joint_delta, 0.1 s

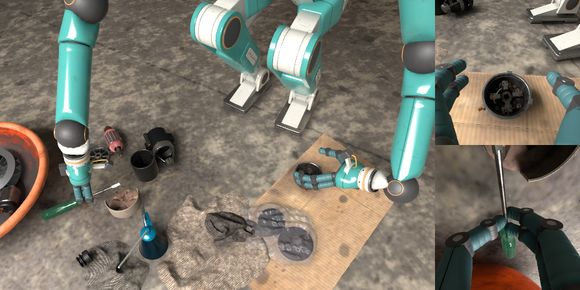R joints 84 38 -64 42 53 -42 -14, 644 -263 47, 21 -5 -98, 65 75 10, 0, tips 0 -10 145, 12 5 147, -12 3 145. L joints 29 25 10 60 85 -90 -50, 247 234 82, -15 -89 -43, -98 18 -1, 106, tips 0 62 145, 12 -61 147, -12 -61 147. Torso joints 19. Camera 828 325 846, -51 -36 -78, -54 84 -4

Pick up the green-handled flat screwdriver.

R495512499515507501477500t500520490i500482491m500487493 L502506503501504494504501t500500500i500500500m500500500
